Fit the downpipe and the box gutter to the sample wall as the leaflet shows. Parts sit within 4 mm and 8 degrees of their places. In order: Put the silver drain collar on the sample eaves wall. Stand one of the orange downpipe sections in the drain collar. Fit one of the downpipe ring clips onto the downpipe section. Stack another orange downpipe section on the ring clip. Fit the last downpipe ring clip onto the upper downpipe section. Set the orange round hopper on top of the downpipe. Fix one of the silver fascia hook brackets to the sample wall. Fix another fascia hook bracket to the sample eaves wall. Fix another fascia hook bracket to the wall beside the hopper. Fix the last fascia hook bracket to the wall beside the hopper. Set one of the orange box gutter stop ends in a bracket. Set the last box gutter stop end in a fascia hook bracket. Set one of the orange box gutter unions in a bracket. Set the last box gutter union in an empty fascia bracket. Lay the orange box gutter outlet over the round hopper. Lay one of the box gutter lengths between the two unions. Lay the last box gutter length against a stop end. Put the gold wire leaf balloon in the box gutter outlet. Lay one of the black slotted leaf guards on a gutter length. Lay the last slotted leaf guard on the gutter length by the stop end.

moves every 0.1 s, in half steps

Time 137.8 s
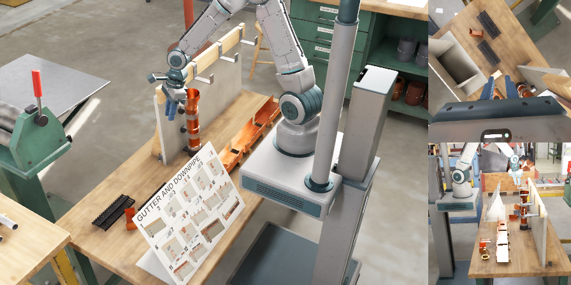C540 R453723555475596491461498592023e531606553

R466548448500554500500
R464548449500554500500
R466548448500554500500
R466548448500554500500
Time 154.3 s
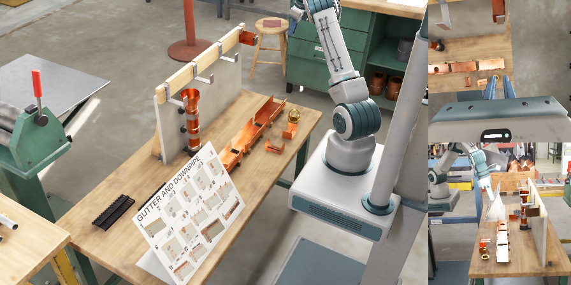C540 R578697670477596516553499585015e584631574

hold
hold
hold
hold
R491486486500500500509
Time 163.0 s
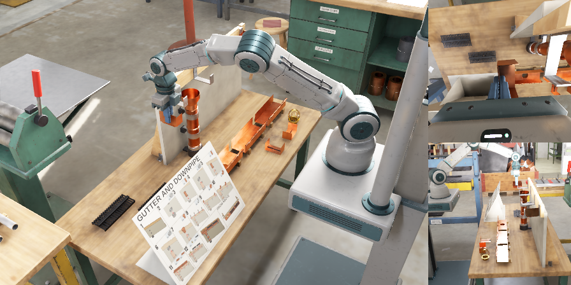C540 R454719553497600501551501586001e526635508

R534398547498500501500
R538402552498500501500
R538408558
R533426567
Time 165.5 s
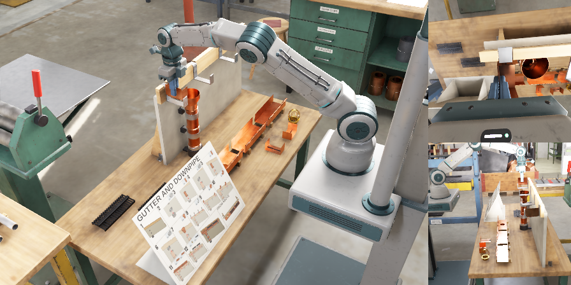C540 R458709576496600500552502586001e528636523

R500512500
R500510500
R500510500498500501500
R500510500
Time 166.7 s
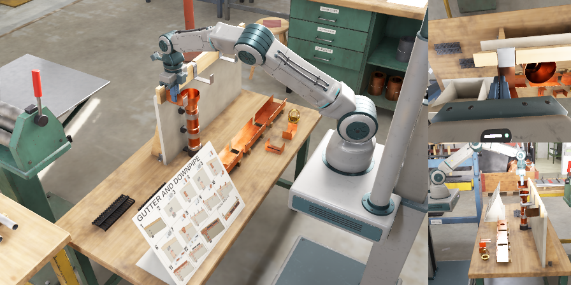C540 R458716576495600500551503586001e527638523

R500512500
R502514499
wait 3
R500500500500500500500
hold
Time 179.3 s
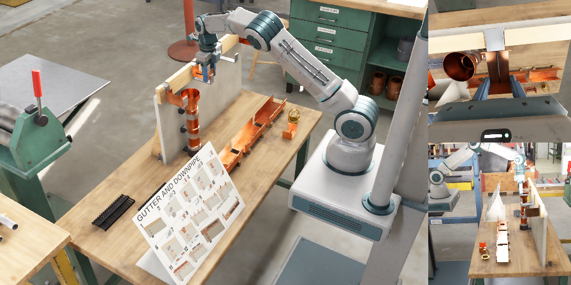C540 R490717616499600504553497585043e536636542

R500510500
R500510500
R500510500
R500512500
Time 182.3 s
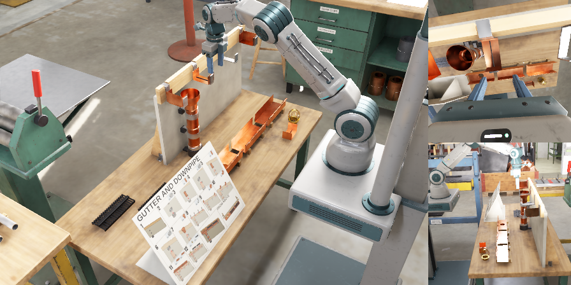C540 R499707616498600505559497581057e542627539

R589570504507540506500
R585574505507546508500e508486486
R585576505507550508500
R585576505508552505500
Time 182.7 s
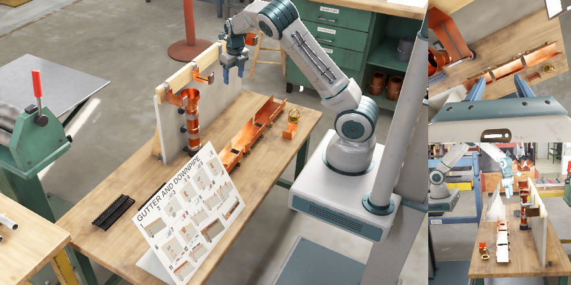C540 R516722617494599510580498559064e545624537

R588574506510552505500
R588574506510550505500
R588574506510550505500
R588576506511550502500
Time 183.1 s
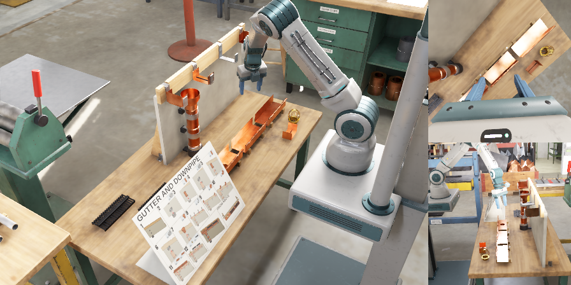C540 R534737618496598519596499527064e545625539

R588576506511552502500
R587576504511552500500
R589576504511550500500
R589576504513550500500
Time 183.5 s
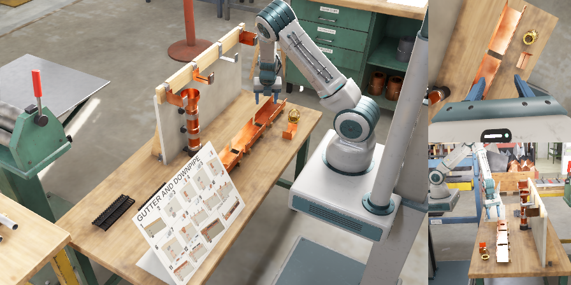C540 R551752619503596527600499492064e544630546

R589576504512550498500
R584578503510546498500
R577584502508536497500
R569584502506526498500
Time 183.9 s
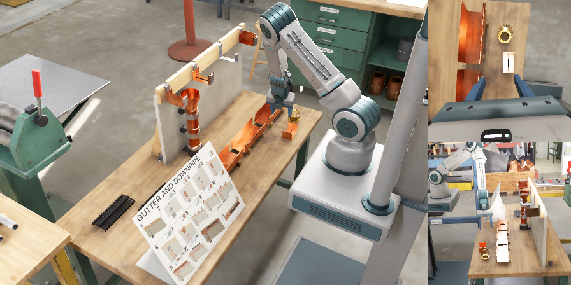C540 R566766620512594531593500464064e549637560

R550580503504516499500
R529568502502508499500e581534581
R513550500e557530556
R504532499e533522533
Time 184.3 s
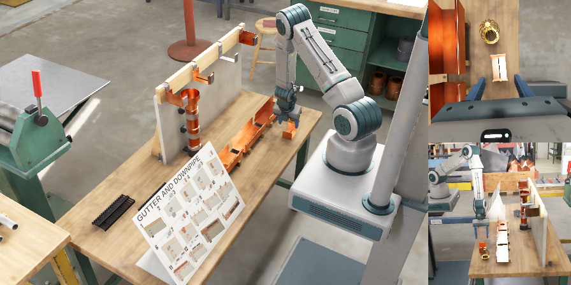C540 R576783620517593531589499454064e564644576

Re514510514
R500504500
hold
hold
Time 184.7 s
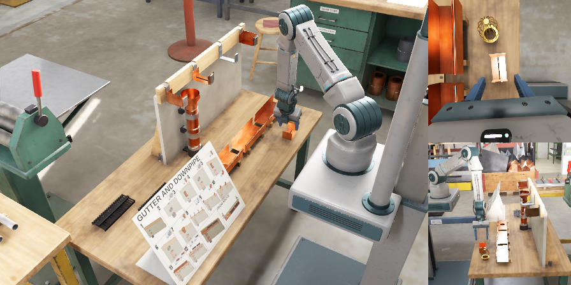C540 R576785620517593531589499454064e566646578

hold
R498512501501500502500
R499528503
R499544503
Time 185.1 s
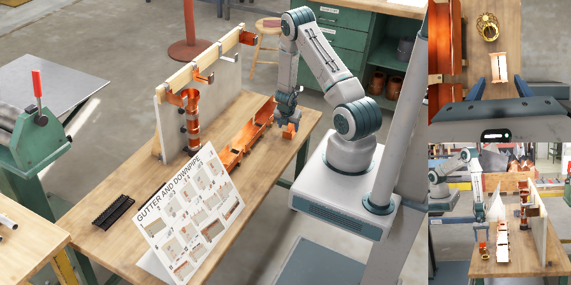C540 R576788621516593532589500454064e568648580

R499552503
R498552501
R500546500
R498536501
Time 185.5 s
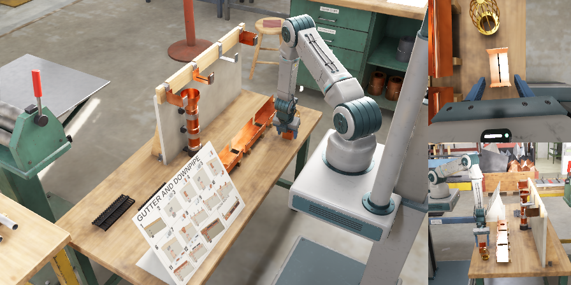C540 R576798621516594532589500454064e570657585

R500526500
hold
R500504500
hold
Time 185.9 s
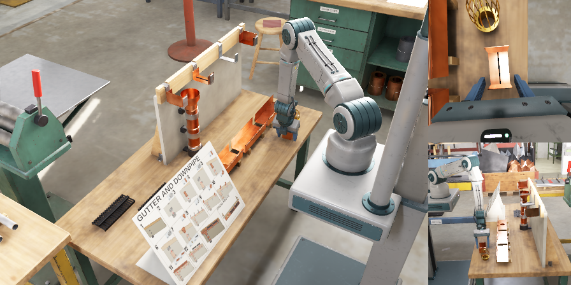C540 R576801621516593532589500455064e570660586

R500500500498500501469
hold
hold
hold
R499498498
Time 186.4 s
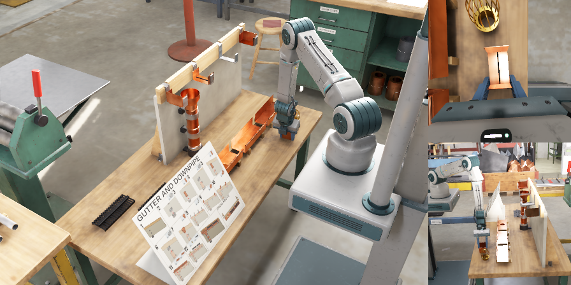C540 R576801621516594531589500454043e570660586

R499490498
R500478500
R501466502
R501460502
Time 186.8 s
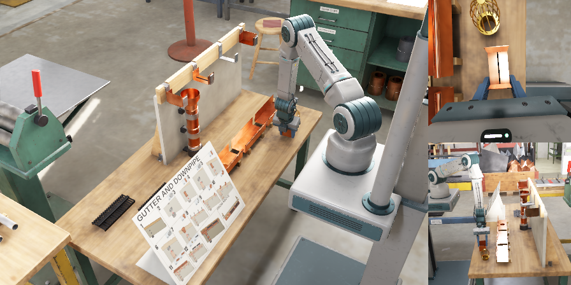C540 R576796621516594531589500455043e569656585

R502464499
R499472498
R500484500
hold
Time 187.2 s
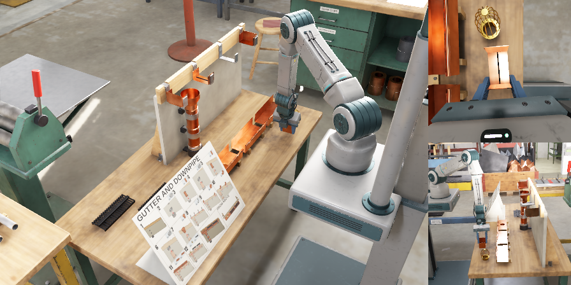C540 R576791621516594531589500455043e568651582

hold
hold
R498478501
R495454504500498500500
R488426509500490500500
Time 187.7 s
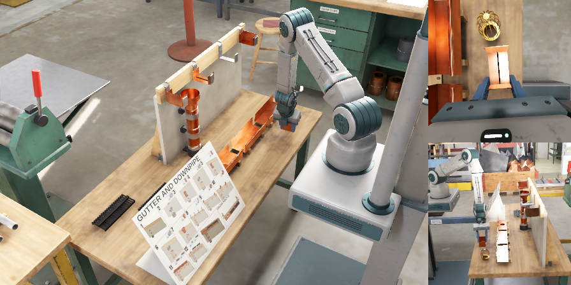C540 R575789621516594531589500454043e566648579

R481412513500482500500
R473398519502470499500
R466392523502460499500
R463390526502452499500
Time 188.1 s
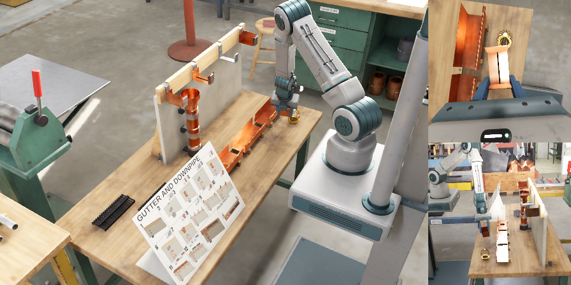C540 R570768624509594534596501473043e560634566

R463390526500448500500
R465390526500446500500
R467388525502446499500e523444447
R467388525502446499500e526450450
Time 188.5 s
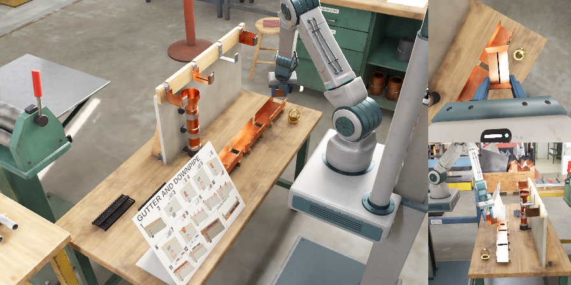C540 R563745629497593535600500509043e564621555

R463388526502448499500e532456459
R458394530500448500500e532466471
R447402536500448500500
R433414544500446500500
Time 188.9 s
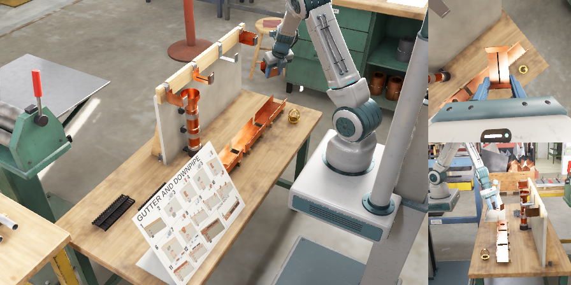C540 R555724635485593532590499544043e569614548

R424422547503446501500
R417432552503448501500
R411440554501450502500
R405452556501456502500
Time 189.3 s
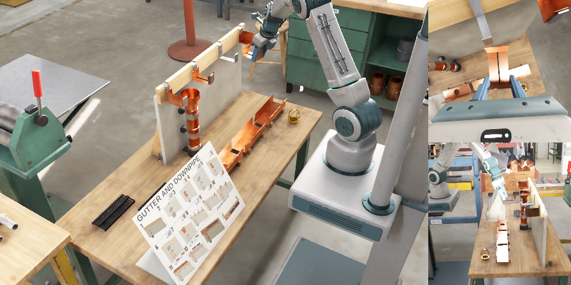C540 R539709645475593525568498574043e570617553

R406466558501466502500
R415484553501478502500
R429502543501488502500
R450516531
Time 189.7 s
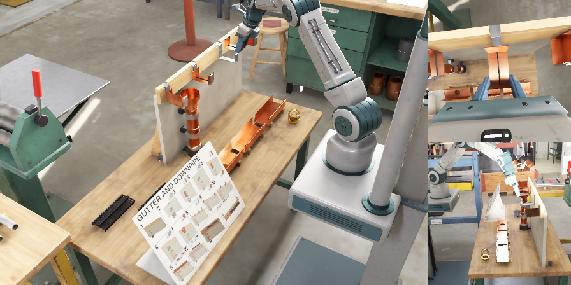C540 R522706655470593520553499585043e565628563

R469520520
R486514509
hold
hold
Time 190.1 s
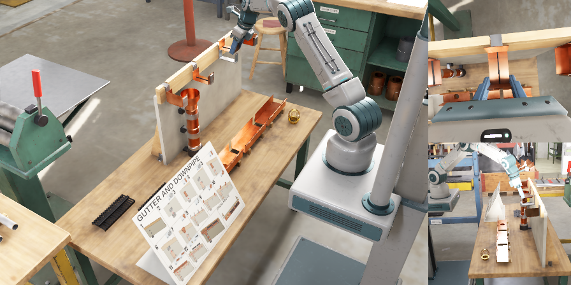C540 R517709658470593520553499585043e563632566

hold
hold
hold
R498502501
R496506501
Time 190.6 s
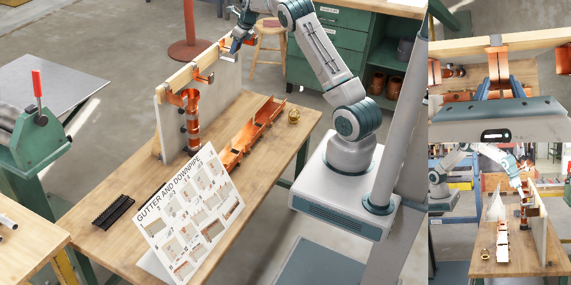C540 R517709658470593520553499585043e563632566

R495510504
R495510504
R495510504502500499500
R496510501
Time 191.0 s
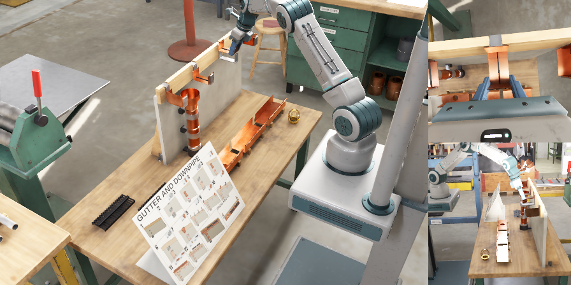C540 R516711659470593521553498585043e562634567

R498510501
R500508500
R500508500
R500510500
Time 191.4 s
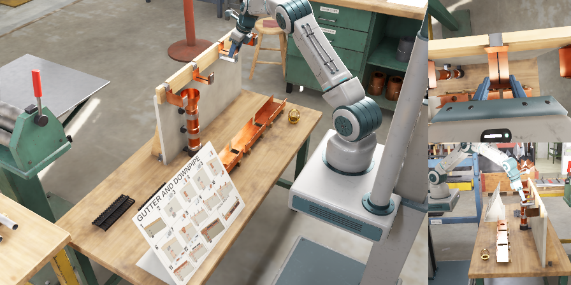C540 R516713659470593521553498585043e561634567

R500512500
R500512500
R500510500
R500510500
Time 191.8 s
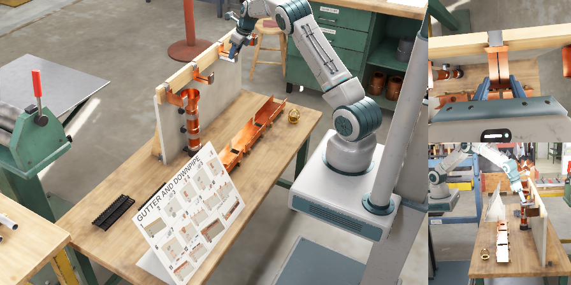C540 R516715659470593521553498585043e561635567

R500510500
R500512500
R499512498e492506501
R499512498
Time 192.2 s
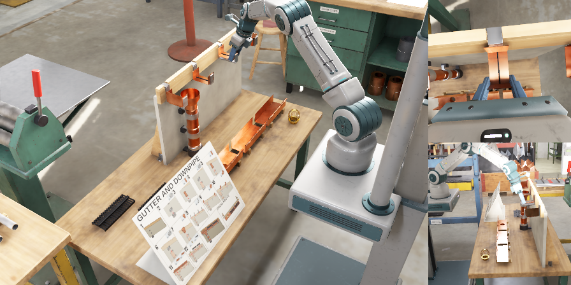C540 R516717659470593521553498585043e561636568

R499512498
R501510502
R501510502
R500510500
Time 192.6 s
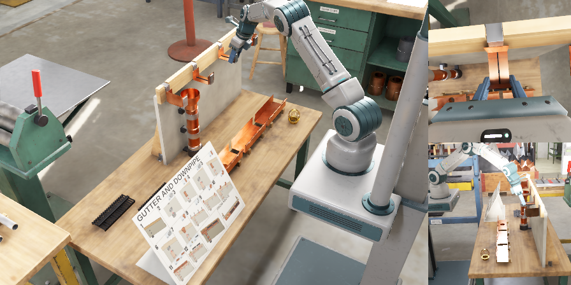C540 R516720659470593521553498585043e560637568

R500508500
R500508500
R500504500
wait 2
R500504500500500500514
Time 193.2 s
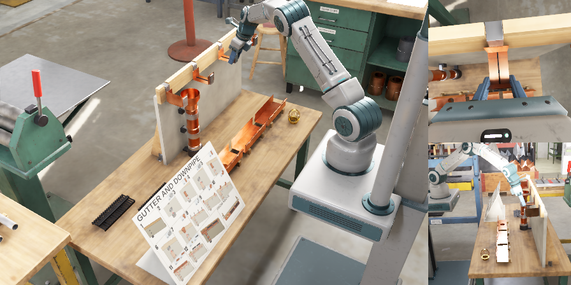C540 R516721659470593521553498585043e560637568

hold
hold
hold
R503490497
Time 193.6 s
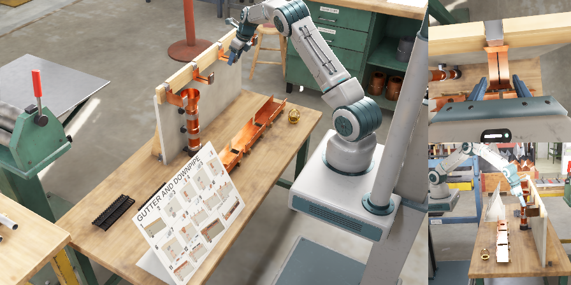C540 R516721659470593521553498585057e560637568

R509472495
R514454491
R519442487
R518450474
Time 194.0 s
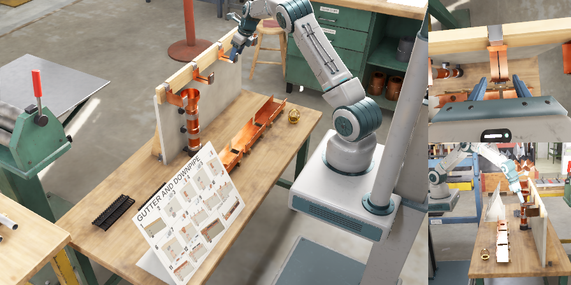C540 R518714657470593521553498585057e562633566

R514466450499496498500
R506496423499488496500
R497526403496476495500
R494550398495464493473
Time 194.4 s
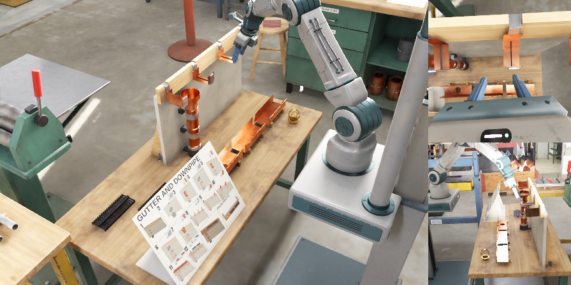C540 R520710647470593519549497587057e564623557

R493560398494454489500
R492562403496450489500
R488562404498448488500e486496486
R490562408498448488500
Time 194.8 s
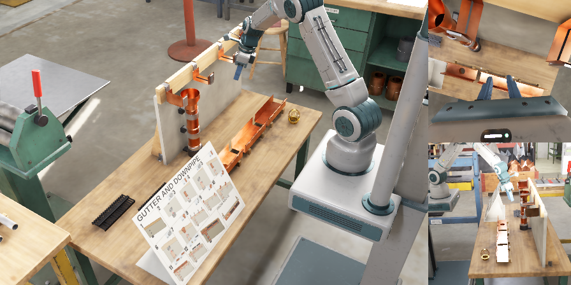C540 R518724625473596506515497599030e565620554

R490562408499446485500
R493564411500446487500
R493564411502448487500
R494564413502448489500
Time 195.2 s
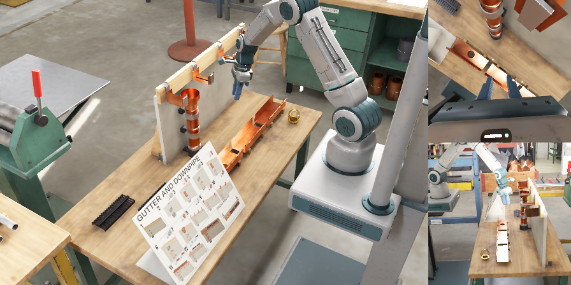C540 R516737607481598498478498597030e561621552

R490566414504448488500
R491568416504448488500
R491568418506448487500
R491568418507448489500
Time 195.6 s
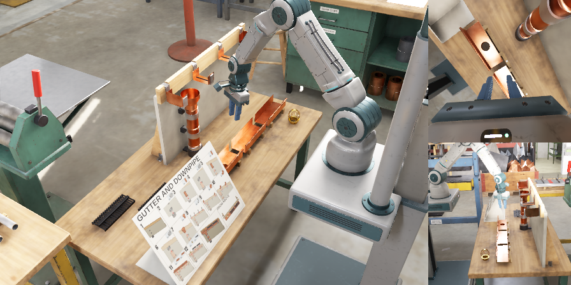C540 R514751590491600496444499583030e554624550

R491570418507448491500
R491572418508452493500
R489576419508458493500
R490576425507470495500
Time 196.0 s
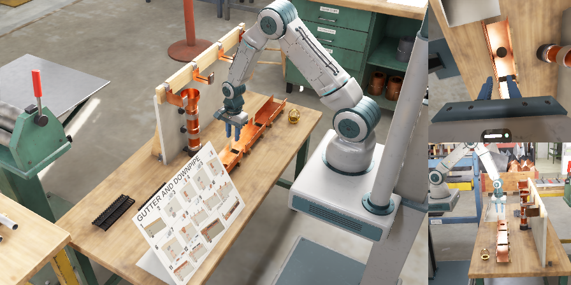C540 R512763576498600499422499562030e544630546

R492570437503482497500
R495558453500492500500
R496544472
R497528486
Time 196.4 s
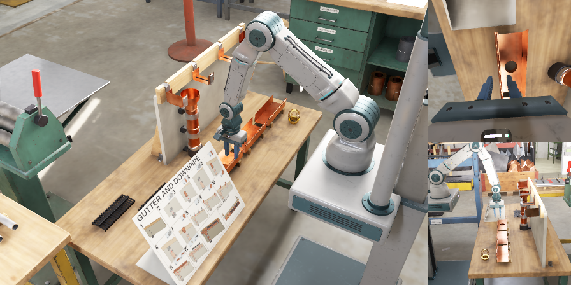C540 R510778563500600501415499552030e536638544

hold
hold
hold
hold
hold
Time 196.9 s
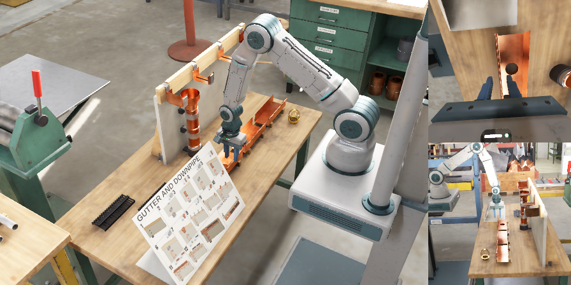C540 R510779563499600501415499553030e535639544

R501510502
R501522502
R501534502502500499500
R499540503
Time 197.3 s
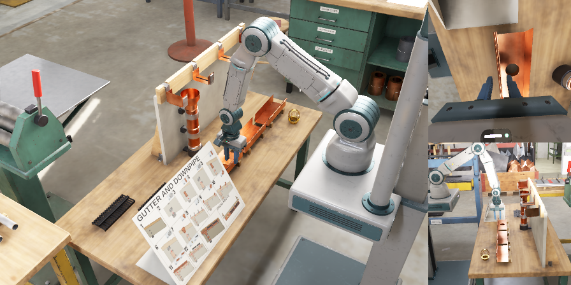C540 R510784563500600502415499553030e534642545

R500540500
R501536502
R501526502
R502520499
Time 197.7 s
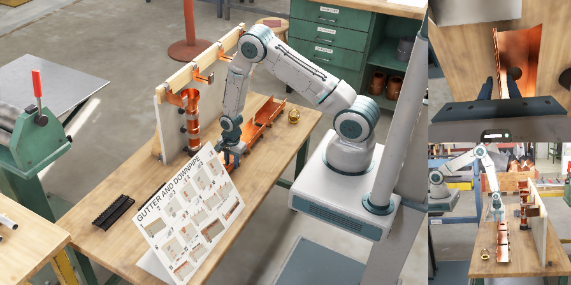C540 R510791564500600502415499553030e531648547

hold
R500504500
hold
R500500500500498500470
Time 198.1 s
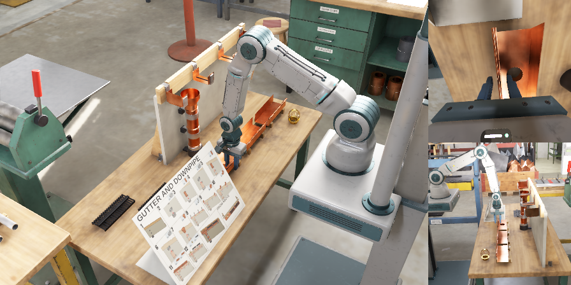C540 R510792564500600502415499553029e530649547

hold
R500500500500500500500
hold
R500494500
R500484500
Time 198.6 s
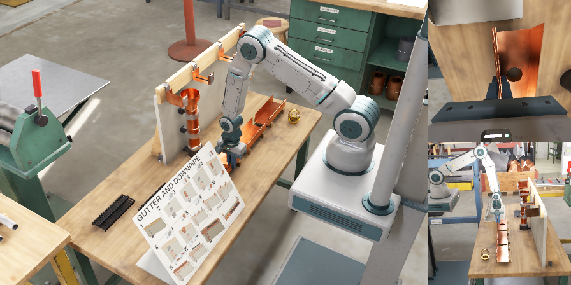C540 R510792564500600502415499552007e530649547

R500470500
R500460500
R500458500
R500464500e510472486
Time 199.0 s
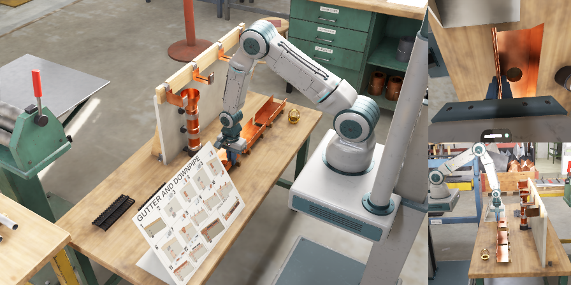C540 R510785563500600502415499552007e533643545

R500476500e506482487
R500488500e502492495
Re502498499
hold
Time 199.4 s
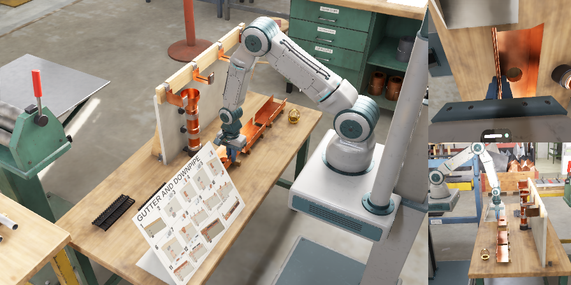C540 R510782563500600502415499552007e533641544

hold
hold
R498478501
R499454503
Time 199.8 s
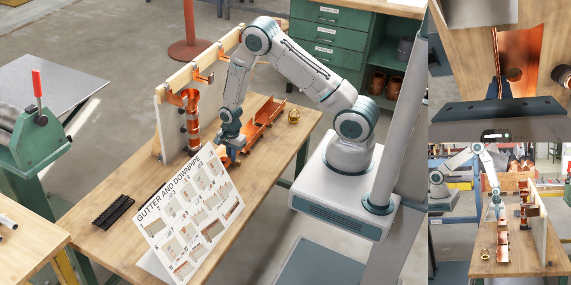C540 R509780564500600502415499552007e534640544

R495424504
R494408507
R491392510
R490386512e549430459
